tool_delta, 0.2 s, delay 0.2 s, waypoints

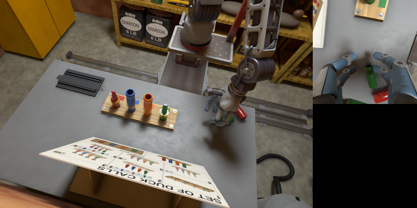R 262 642 356, -21 97 -9, 1 9 100, 40, tips 19 -28 147, 18 28 147, -18 28 146, -18 -28 147. Camera 1583, 5 85 53, 100 -6 0

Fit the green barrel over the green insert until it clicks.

R459512512511481495499t500500499i500500499m500500501r500500501
